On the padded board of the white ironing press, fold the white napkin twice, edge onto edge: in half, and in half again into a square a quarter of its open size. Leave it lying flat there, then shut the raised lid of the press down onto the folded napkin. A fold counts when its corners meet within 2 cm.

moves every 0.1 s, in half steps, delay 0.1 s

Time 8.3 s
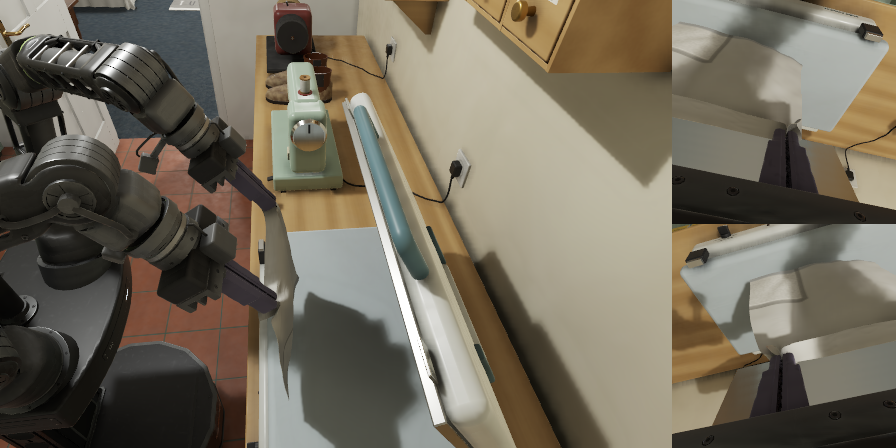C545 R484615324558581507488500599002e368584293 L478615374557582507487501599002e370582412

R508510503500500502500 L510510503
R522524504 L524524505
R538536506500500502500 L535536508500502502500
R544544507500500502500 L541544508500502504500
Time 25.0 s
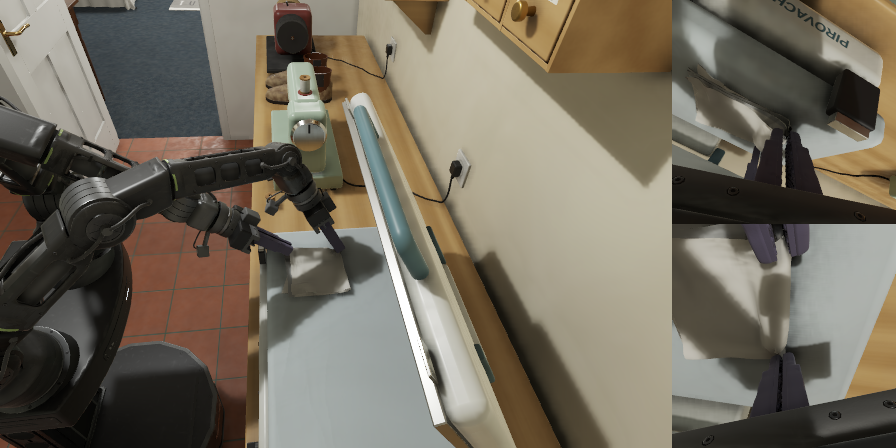C545 R512679407549587491471526592002e411613363 L482678403577563513468521592007e360587385

hold
hold
hold
R498498500500500500540
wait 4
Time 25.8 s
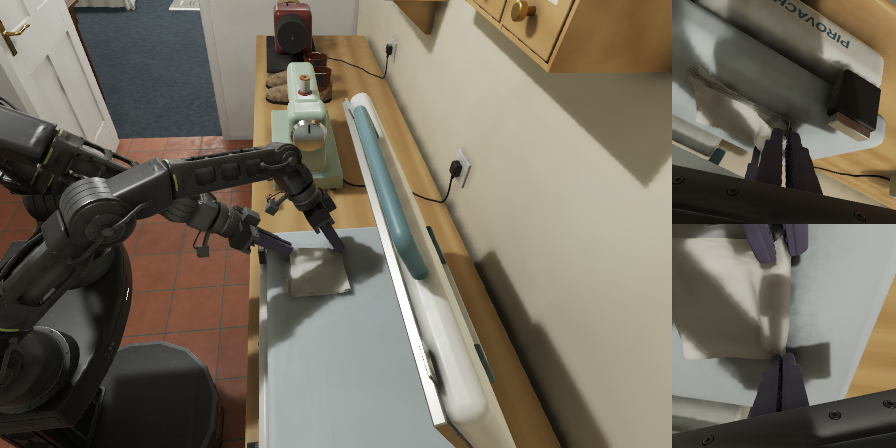C545 R512679407549587491471526592004e411613362 L482678403577563513468521592007e360587385

hold
hold
hold
hold
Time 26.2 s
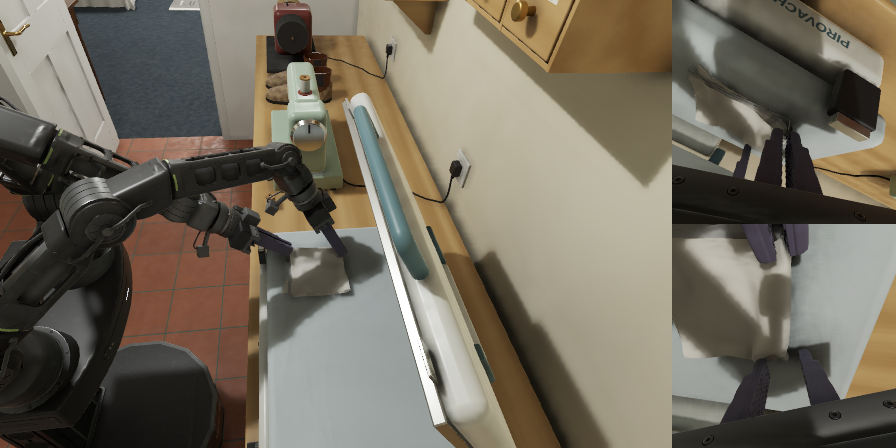C545 R512679407549587491471526592040e411613362 L482678403577563513468521592007e360587385

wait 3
R498496500
R496494500
R492488499
R486474500
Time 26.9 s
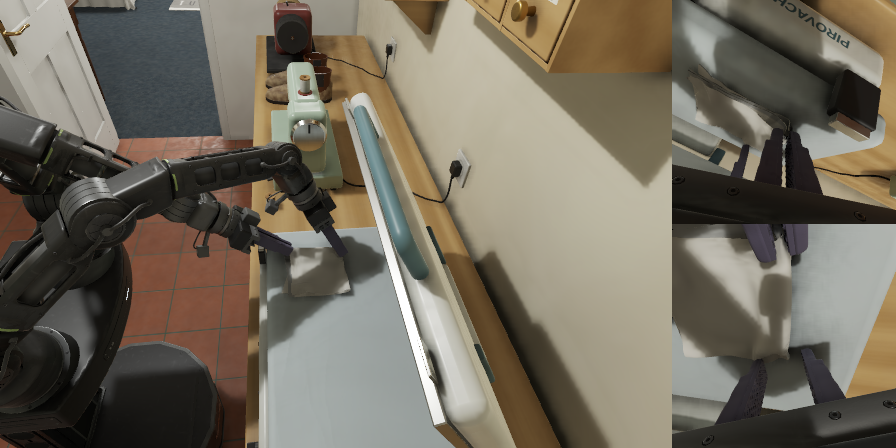C545 R512679407549587491471526592042e411613362 L482678403577563513468521592007e360587385

R474454501498498498500
R458436501494494495500
R446422498489488493500
R443412492483482488500
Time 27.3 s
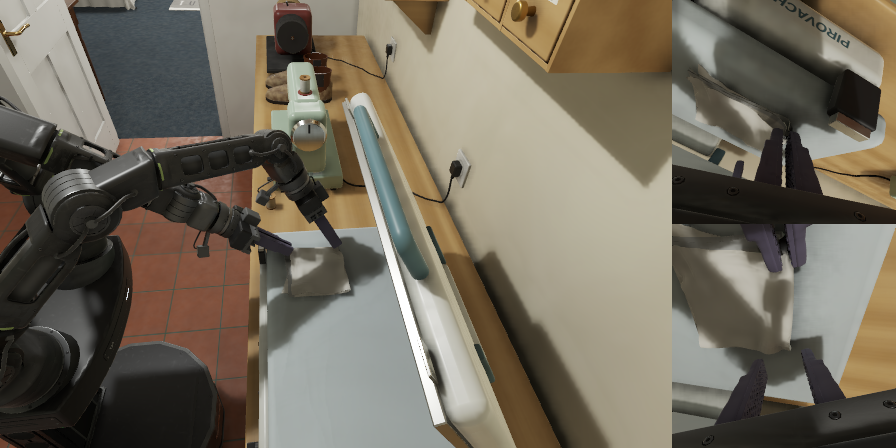C545 R506670407550586490469528591042e406606361 L482678403577563513468521592007e360587385

R450408483481480486500
R463408474479478486500
R471412467478476484500
R478412463476474483500
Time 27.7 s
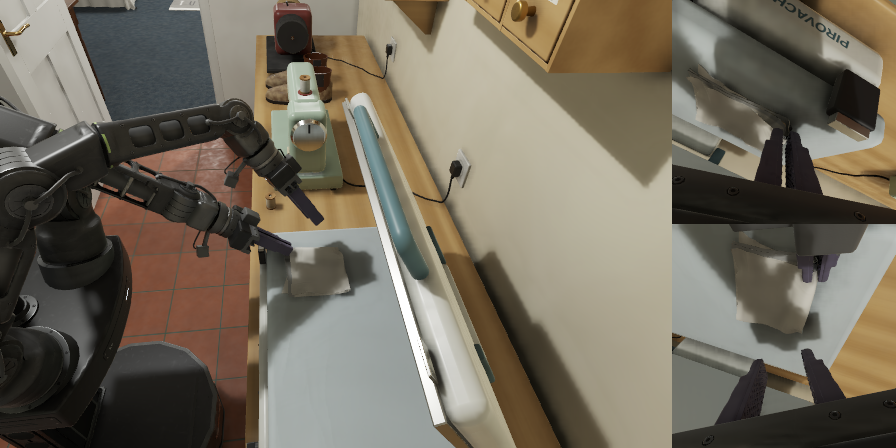C545 R496650404560579488459544580042e393594355 L482678403577563513468521592007e360587385

R480412464476474483500e454464461
R484412464478476484500
R487410466478476484500
R493410467478476484500
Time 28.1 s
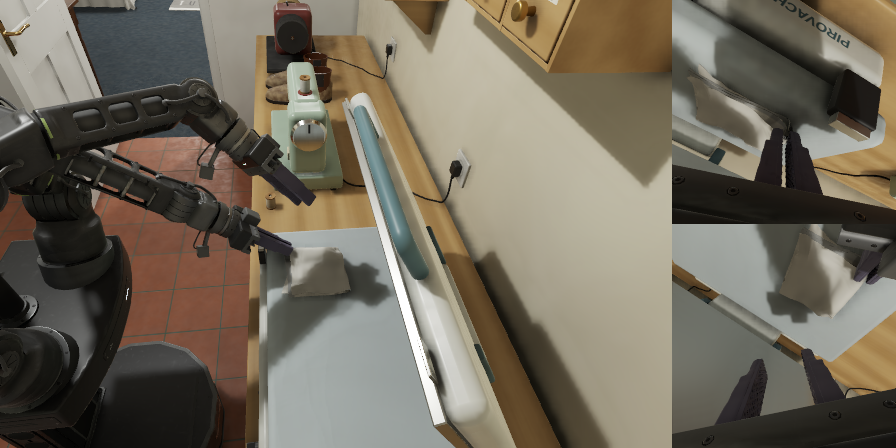C545 R492631396573568489452562562042e382585345 L482678403577563513468521592007e360587385

R499410468478476482500
R503410468478476482500
R507410469478476484500
R513408471478476484500
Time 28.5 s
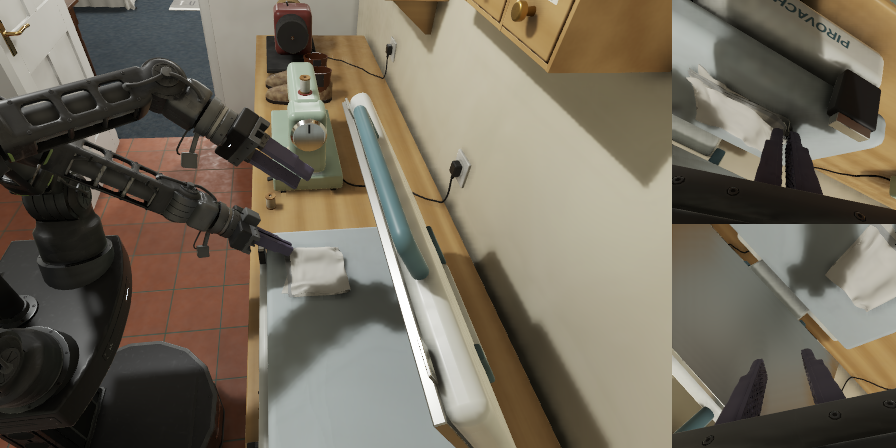C545 R492611389583556493451577541042e377581333 L482678403577563513468521592007e360587385

R519408472478474482500
R523408472478474482500
R525410473478476484500
R525412476478476484500
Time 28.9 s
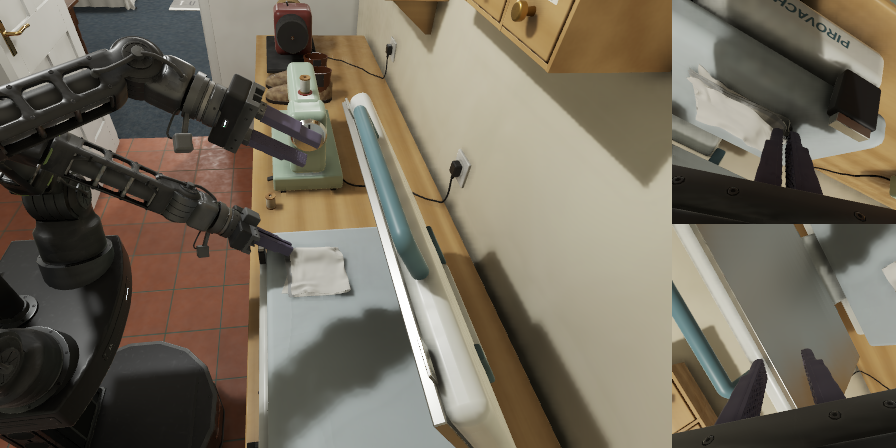C545 R496591383590545501456588517042e377580324 L482678403577563513468521592007e360587385

R522424480482478484500
R516438484487484487500
R509460489491490491500
R502482496
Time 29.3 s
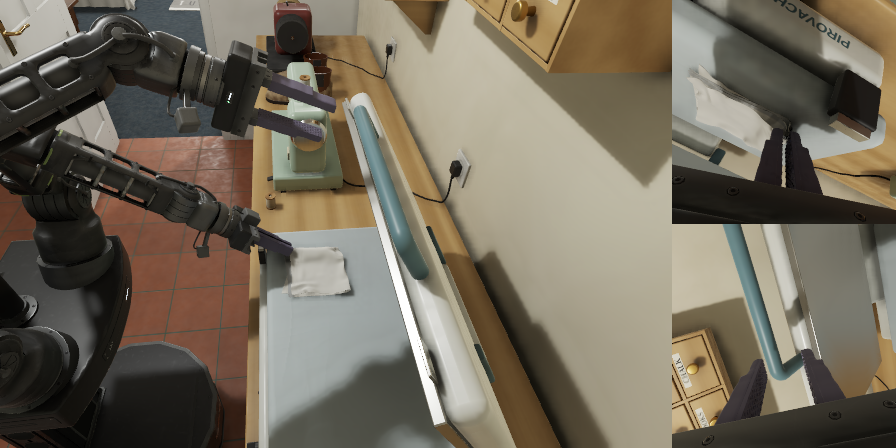C545 R502575378593536510464593498042e378580320 L482678403577563513468521592007e360587385

hold
R496498502
hold
hold
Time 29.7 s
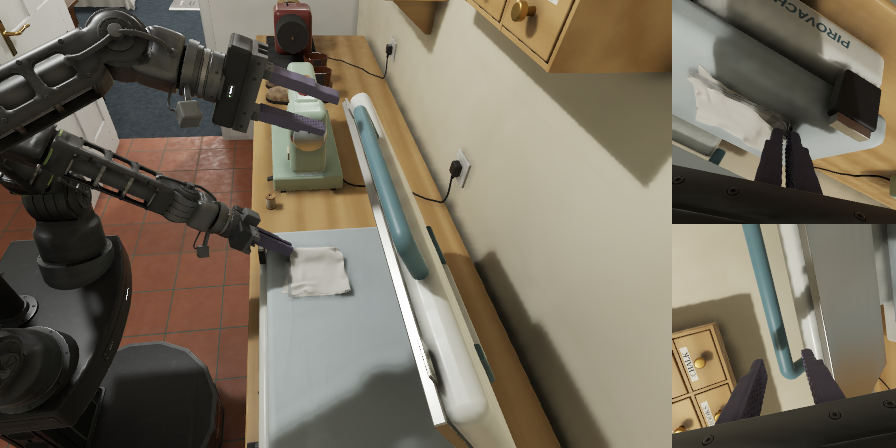C545 R502573378593534511466594496042e378580320 L482678403577563513468521592007e360587385

hold
R496500502
hold
R496498502
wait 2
R492514497501498508500
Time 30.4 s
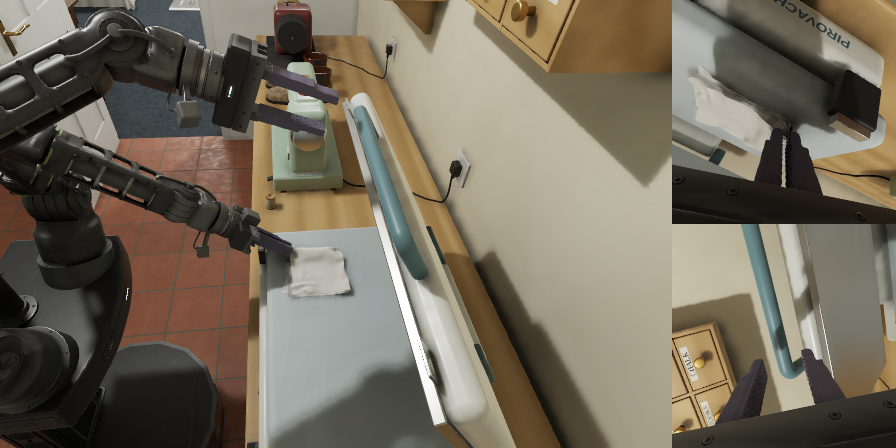C545 R502573378593534511466594496042e378580320 L482678403577563513468521592007e360587385

R485534494500498516500
R479552488502496522500
R475568485501496530500
R471576485500496534500
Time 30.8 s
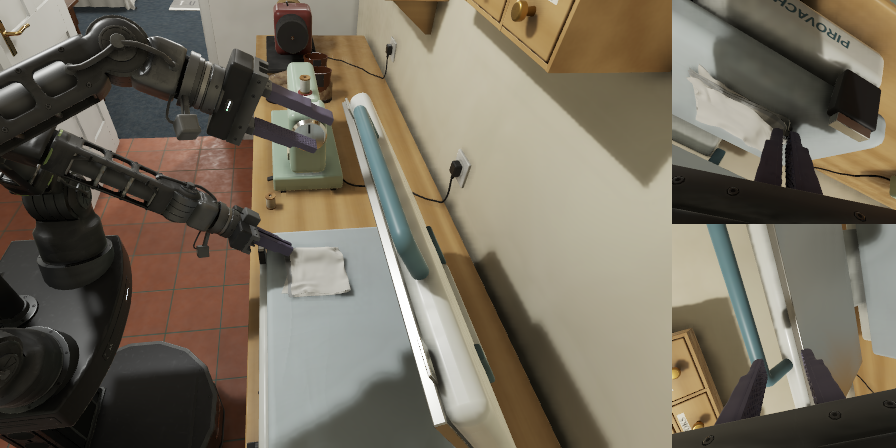C545 R499582376588546513454589496042e378580317 L482678403577563513468521592007e360587385

R469578487502496536500
R467578484502494536500
R467578484502494536500
R467580484502496536500
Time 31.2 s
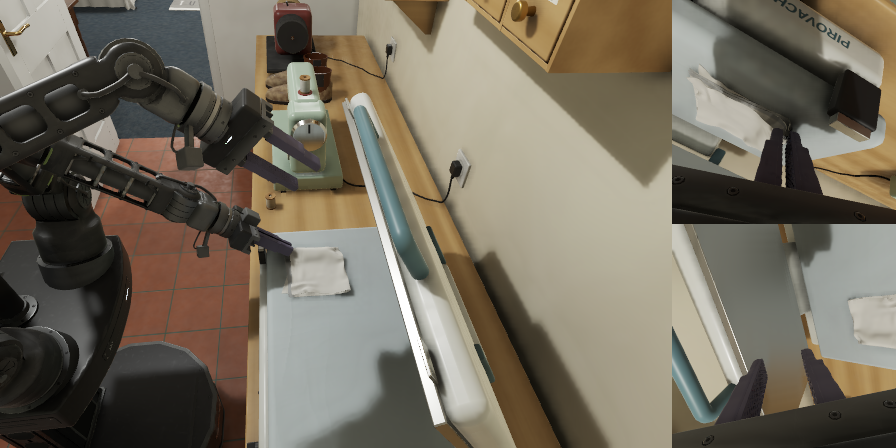C545 R493600372572568517432573494042e379580315 L482678403577563513468521592007e360587385

R469584489502496536500
R469586491502494536500
R469588493500494536500
R468592495500496536500
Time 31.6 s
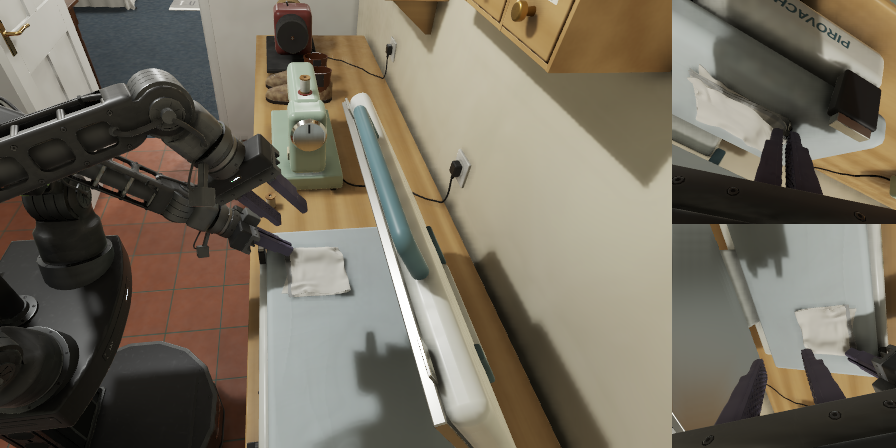C545 R487619370550584520415552493042e382581314 L482678403577563513468521592007e360587385

R468598499502496536500e522506520
R468602503502496536500
R469600507502494534500
R471602507502494534500
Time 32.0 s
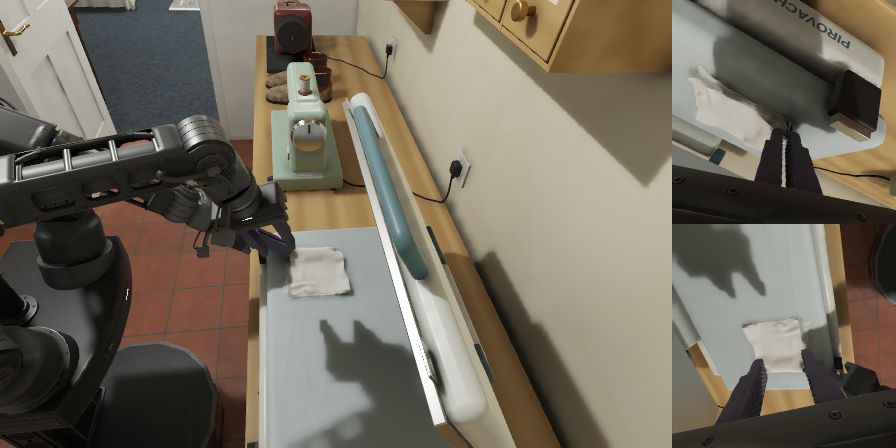C545 R480641370524594523404527490042e387583318 L482678403577563513468521592007e360587385

R471602507501496532500
R474602513501498526500
R480598518502498522500
R486590523500498514500
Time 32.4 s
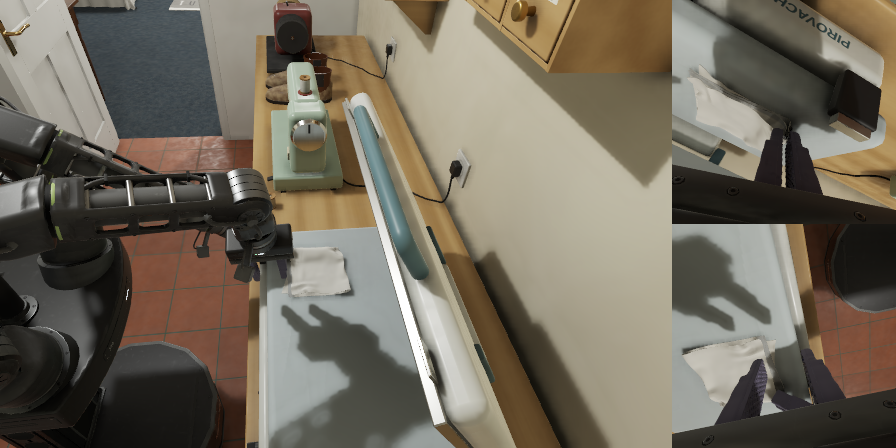C545 R475664372502597524401505488042e395586322 L482678403577563513468521592007e360587385

R489578525501498506500
R492558521
R494538515
R497518510
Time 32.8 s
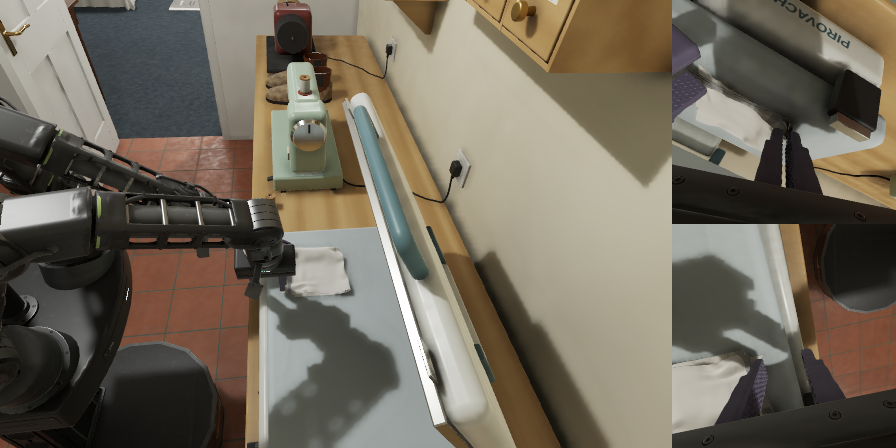C545 R473680377496597525401500486042e401589327 L482678403577563513468521592007e360587385

hold
R498498500
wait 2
R498500502
R500504502
R500506502
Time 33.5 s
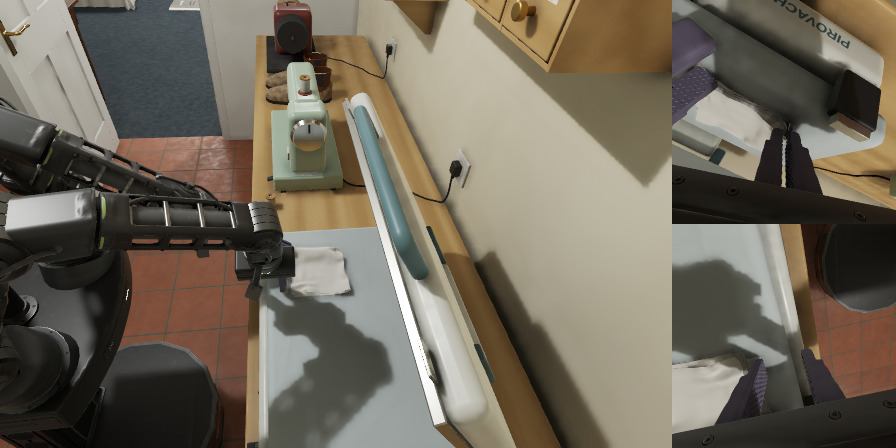C545 R473681378497597525401500486042e402590327 L482678403577563513468521592007e360587385

R498506500
hold
hold
hold
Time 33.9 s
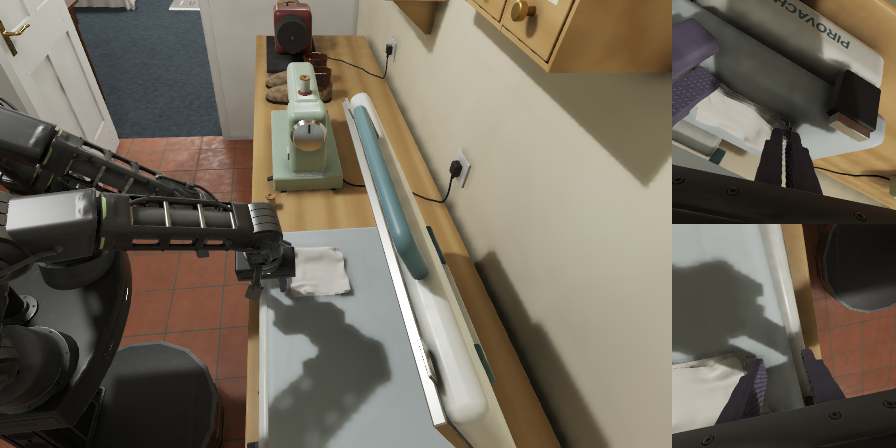C545 R473682378497597525401501486042e402590327 L482678403577563513468521592007e360587385

R498504498
R500504496
R503504494
R503504492
R505504490
